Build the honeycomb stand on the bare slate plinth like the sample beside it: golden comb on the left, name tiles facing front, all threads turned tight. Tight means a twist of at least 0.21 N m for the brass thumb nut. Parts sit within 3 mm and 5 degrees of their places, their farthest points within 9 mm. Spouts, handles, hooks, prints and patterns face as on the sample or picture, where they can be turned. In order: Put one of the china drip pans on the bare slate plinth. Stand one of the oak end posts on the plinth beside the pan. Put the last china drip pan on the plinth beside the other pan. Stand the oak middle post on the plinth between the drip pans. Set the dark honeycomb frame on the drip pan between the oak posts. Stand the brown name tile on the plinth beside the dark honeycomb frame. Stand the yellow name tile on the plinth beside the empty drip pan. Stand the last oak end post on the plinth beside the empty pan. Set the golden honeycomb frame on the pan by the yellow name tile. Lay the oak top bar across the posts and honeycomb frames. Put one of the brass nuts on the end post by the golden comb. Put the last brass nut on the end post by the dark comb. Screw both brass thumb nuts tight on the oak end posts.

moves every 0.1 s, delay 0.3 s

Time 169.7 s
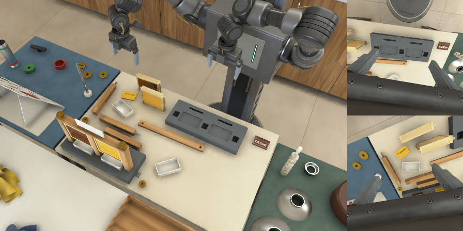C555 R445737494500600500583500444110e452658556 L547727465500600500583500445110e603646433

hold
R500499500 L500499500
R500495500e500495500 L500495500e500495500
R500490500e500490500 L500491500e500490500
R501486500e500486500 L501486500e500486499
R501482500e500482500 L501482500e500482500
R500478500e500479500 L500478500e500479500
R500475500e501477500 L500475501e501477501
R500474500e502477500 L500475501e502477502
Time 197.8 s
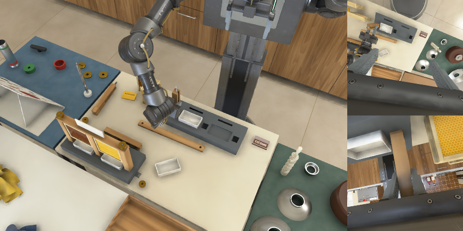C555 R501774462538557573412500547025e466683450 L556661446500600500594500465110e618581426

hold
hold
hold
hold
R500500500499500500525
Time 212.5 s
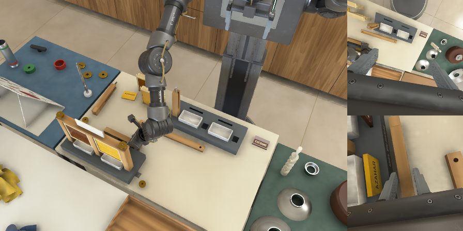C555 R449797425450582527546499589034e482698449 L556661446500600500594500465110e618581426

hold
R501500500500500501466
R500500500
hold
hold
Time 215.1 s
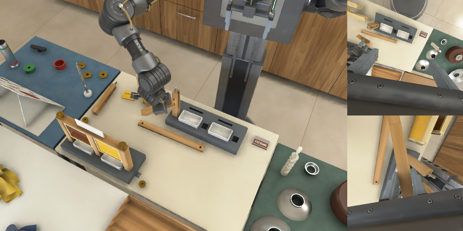C555 R493745440521587545477459589025e453651454 L556661446500600500594500465110e618581426

R543507502503479478500
R542507502502480478500
R541509502501481478500
R537512501500483479500
R530514501500487482500
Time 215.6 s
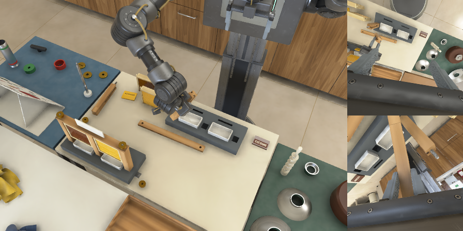C555 R516746442533571562432473568025e469659444 L556661446500600500594500465110e618580426

R522516501500491487500
R514516500500494491500
R507514501
R502511500500499499500
R500506500
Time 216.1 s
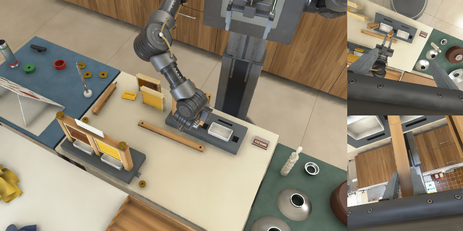C555 R532753442537559571412498548025e485668438 L556661446500600500594500465110e618580426

hold
hold
R500500500
R499501500
R500503500
R500503500
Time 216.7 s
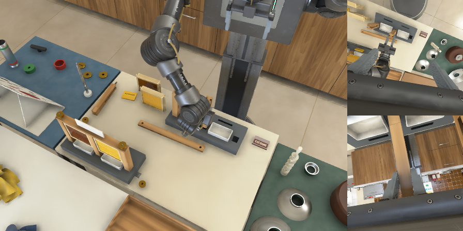C555 R533757443538558572411500546025e487670438 L556661446500600500594500465110e618580426

R500503500
R500504500
R500505501
R500505501
R500506500
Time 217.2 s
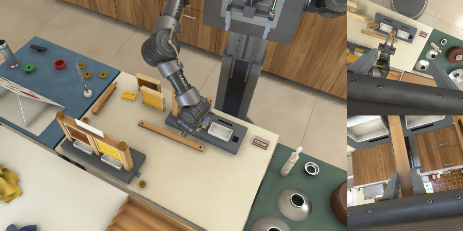C555 R533758442538558572411500546025e488671438 L556661446500600500594500465110e618580426

R500507500
R500507500
R500507500
R500508500
R500509500
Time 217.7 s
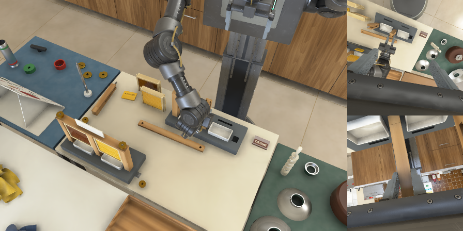C555 R533761442538558573411500546025e490673438 L556661446500600500594500465110e618580426

R500510500
R500510501
R500509501
R500509500
R500509500
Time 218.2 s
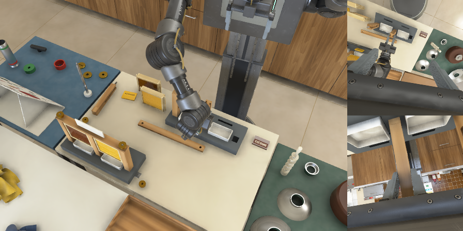C555 R533764442538557573411499546025e492676438 L556661446500600500594500465110e618581426

R500509501
R500509501
R500500500500500500500
hold
hold
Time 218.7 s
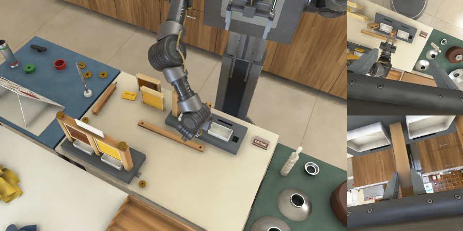C555 R533766442538557573411500546025e493677438 L556661446500600500594500465110e618580426

hold
hold
hold
R500500500499500500525 L501498499500497500500
R499500500 L501496497500494500500
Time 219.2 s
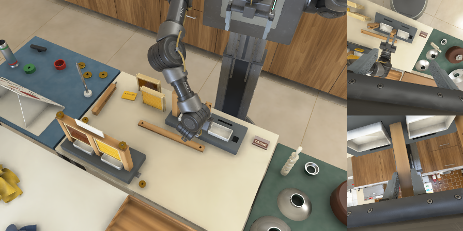C555 R533766442538557573411500546025e493677438 L556661446500600500594500465110e618580426

R498498497 L503494495500489500500
R496495493 L505493493500484500500
R494492488 L510492490500478500500
R493488485499500501500 L513493488500475500500
R491482482496500503500 L515495488500477500500
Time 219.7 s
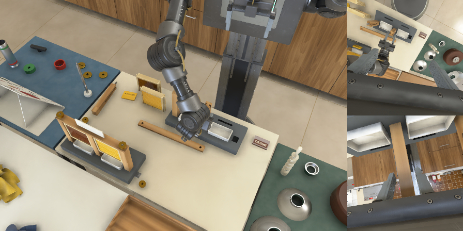C555 R532765442538558572411500546050e493676438 L557659444500600500597500476110e620580426

R489476481492500504500 L514497490500480500500
R490471484488500506500 L511499493500485499500
R491467486485500508503 L507500496500490499500
R492465489483500509500 L503500498499495500500
R494468491484500508500
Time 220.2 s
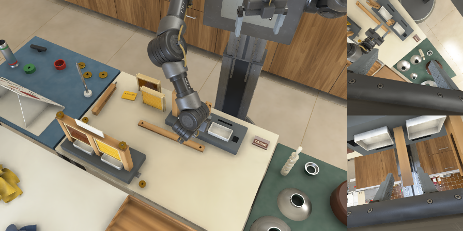C555 R528756433535565567411500547050e488664437 L564656438500600500599500517110e627581424

R497476494488500506500 L501500500500500500500
R499484496492500504500
R500492498496500503500
hold
hold
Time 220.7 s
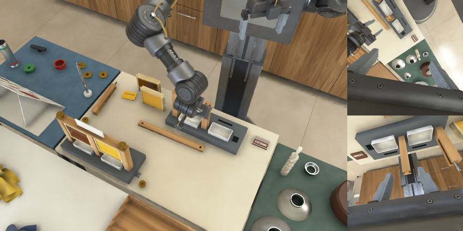C555 R525741428525585547411500547053e476648441 L565657438500600500597500523110e628581423

hold
hold
hold
hold
R499501500
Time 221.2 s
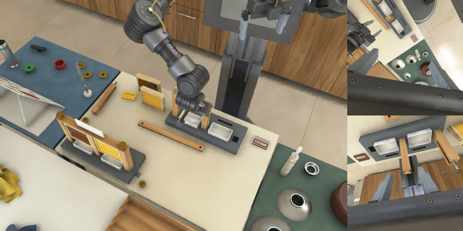C555 R525740427523586545411500547053e476647441 L565657437500600500597500523110e628581423

hold
R500500501
hold
hold
R500500500 B496500500
B483500500
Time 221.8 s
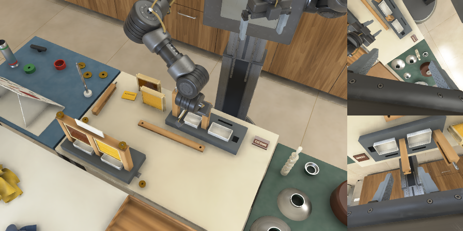C555 R525740427523586545411500547053e475647441 L565657437500600500597500523110e628581423

B468500500
B458500500
B459500500
B468500500
B484500500
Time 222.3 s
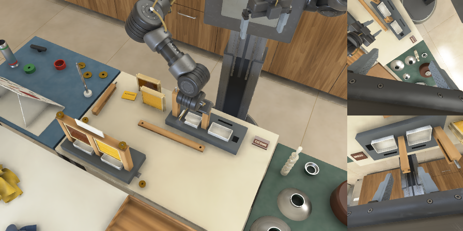C555 R527741434524586546411500547053e480647452 L568657444500600501597499523110e632581434

L496503489
hold
hold
hold
hold
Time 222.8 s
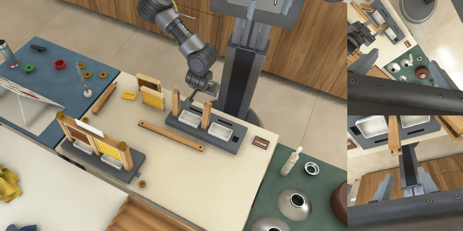C555 R532740447523586545411500547053e482647460 L573656457500600500597500523110e636581442

hold
hold
hold
hold
hold
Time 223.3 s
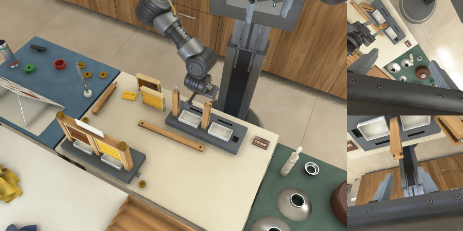C555 R532739447523586545411500546053e483647460 L573656458500600500597500523110e636581442

R497497508498497499500
R493496515496494497500
R487495521493490495500
R480494527492486494500
R474492534490481493500
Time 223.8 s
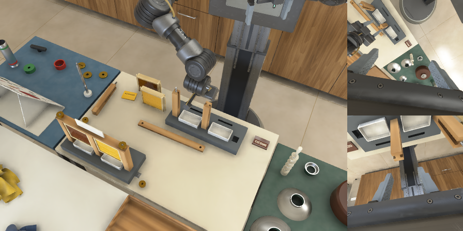C555 R531739448523587544410502544053e479646462 L573657456500600500597500523110e636581442

R472491540488478492500
R471490544487476492500
R470491545487475493500
R467497541487475494500e464490540
R465503537488475495500e469494539
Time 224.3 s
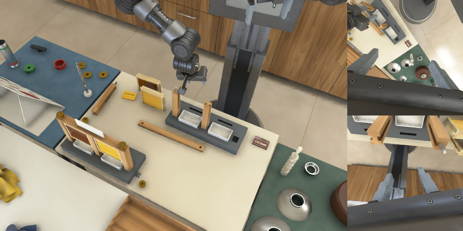C555 R518736464522591535402519511053e458639476 L572657456500600500597500523110e636581442

R463512532488475497500
R461519528488475499500e471516539
R458525525488474501500e472527541
R457529522489474502500e473532544
R457531522489474504500e477533546
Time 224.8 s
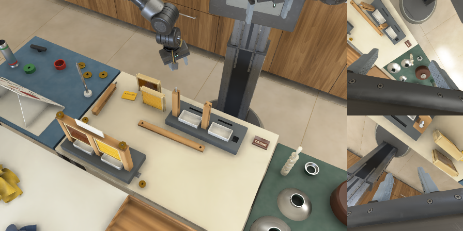C555 R499737484517596521411524461053e440640498 L573657456500600500597500523110e636581442

R458531521490474505500e480530548
R462531519491476504500e485529548 Le501500500
R467530515493480504500e489527545
R475525512494484504500
R483520508496489503500
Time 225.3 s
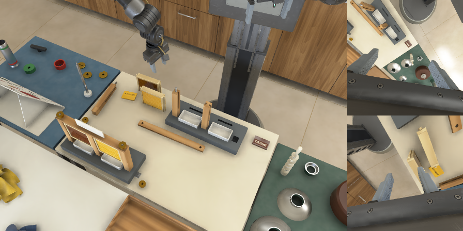C555 R477753496506600507439509421053e428656523 L572656456500600500597500523110e636581442

R490515504498494502500
R496510501
R499505500500499500500
hold
hold
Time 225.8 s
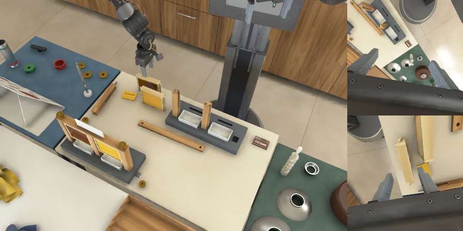C555 R466765500500600500457500410053e426663534 L572656456500600500597500523110e636581442

hold
hold
R501499500
hold
R501499499
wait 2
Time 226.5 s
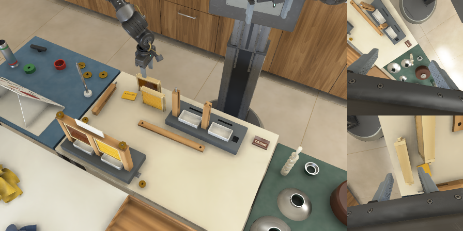C555 R466765500500600500457500410053e426663534 L573657456500600500597500523110e636581442

hold
R500504500
R500510500
R500517501
R500522500
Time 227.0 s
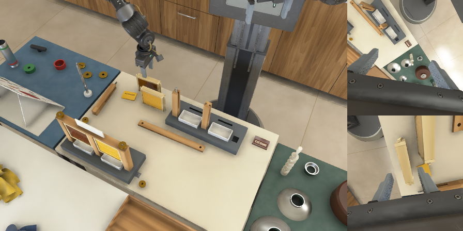C555 R466766500500600500457500410053e426664533 L573656456500600500597500523110e636581442

R500524500499500501500
R499523500
R499518500
R500513500
R501506500
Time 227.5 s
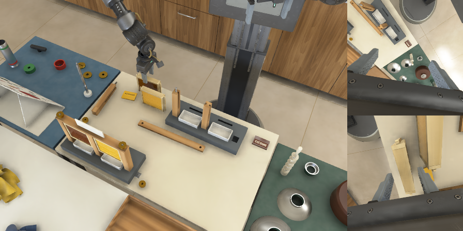C555 R466777500500600500457500410053e427670531 L573657456500600500597500523110e636581442

hold
hold
R500499500500499500466
hold
hold
hold
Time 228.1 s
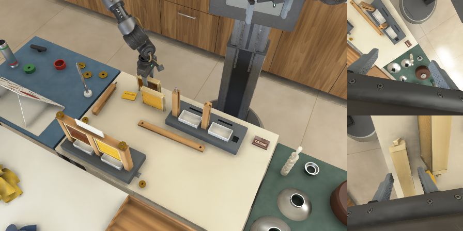C555 R466780500500600500458499409053e428672531 L573657456500600500597500523110e636581442

R500500500
hold
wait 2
R500496500
R500490500
R500482500e498487501
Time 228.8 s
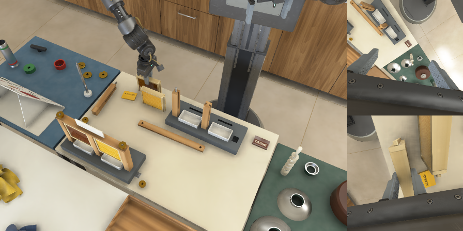C555 R466780500500600500458500409026e428672531 L573657456500600500597500523110e636581442

R502475500
R504465497501500500500
R508459494
R512455490502500500500
R517454487504500501500
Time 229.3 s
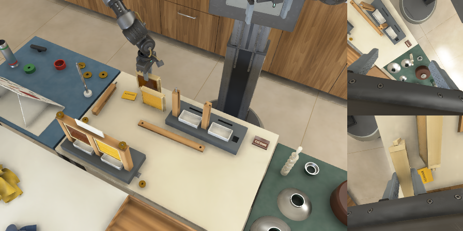C555 R467770500500600500458500409026e427666532 L572657456500600500597500523110e636581442

R521451482505500501500e509468459 Le500500501
R524449479505499501500e513463456
R526447478505499501500e520452454
R526449480505500501500e523447459
R526450479504500501500e525449466
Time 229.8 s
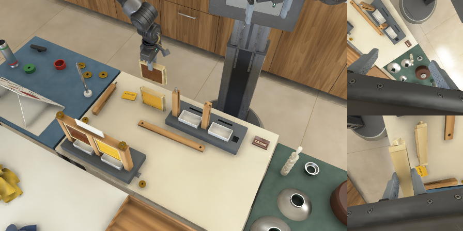C555 R476745492499600506458505409026e430651517 L572657456500600500597500523110e636581442

R527453477503500500500e529449472
R529459473502500500500e532454472
R532469469500501500500e532467472
R536479462497501500500e531480469
R539489458495502499500e531490467
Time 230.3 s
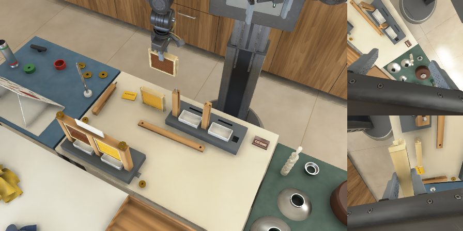C555 R490720481497599513458511410026e444624499 L572656456500600500597500523110e636581442

R539496457494502499500e531496467
R537502459493502499500e530501469
R531510466494502499500e525508472
R523517475495502499500e519514477
R514523484e511519482
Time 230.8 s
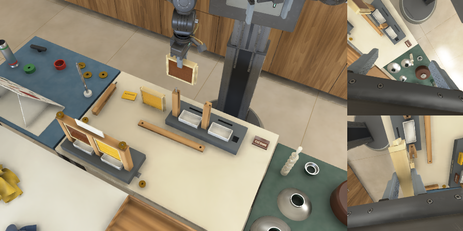C555 R510715460498600505455504411026e462619482 L573657456500600500597500523110e636581442

R505525492e506519487
R501521498499500500500
R500515501
R500507501
hold
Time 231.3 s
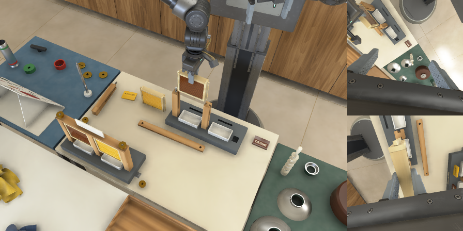C555 R517726452499600500454500411026e468627473 L573657456500600500597500523110e636581442

hold
hold
R500500501
R499501501499500498500
R498502501498500496500
R498502501
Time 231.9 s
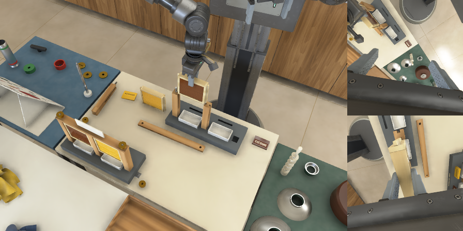C555 R517728452499600500454500411026e468629472 L573657456500600500597500523110e636581442

R499503501
R500503501
R501502500
R500500500
R499500501
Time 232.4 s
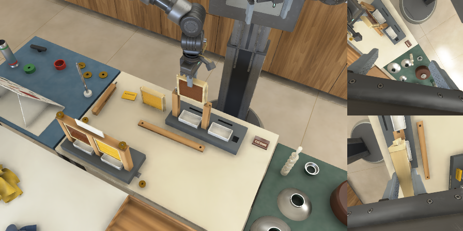C555 R516730452503600498454500411026e464631474 L572656456500600500597500523110e636581442

R499500501
R500500500
R502501499501500501500
R503502499501500502500
R502502499501500502500
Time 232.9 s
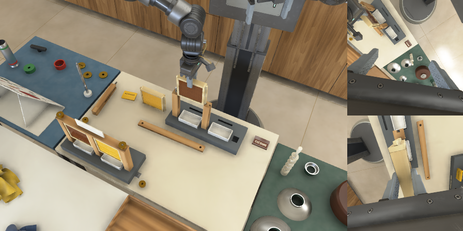C555 R516731452503600498454500411026e464632474 L572657456500600500597500523110e636581442

R501502500501500502500
hold
R500500501
hold
hold
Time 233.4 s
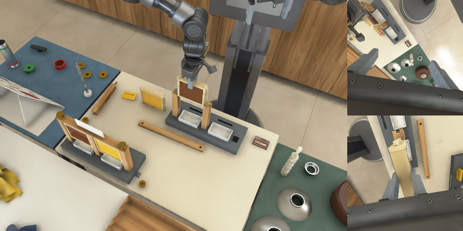C555 R517732452500600500454500411026e467632471 L573657456500600500597500523110e636581442

R501503500
R501508500
R500515500
R500520500
R500524500
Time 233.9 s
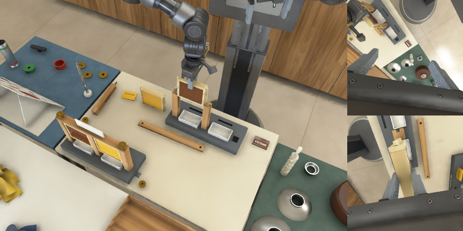C555 R517733452500600500454500411026e468634471 L573657456500600500597500523110e636581442

R500525500
R500525500
R500525501e502517496
R500524501
R501522500
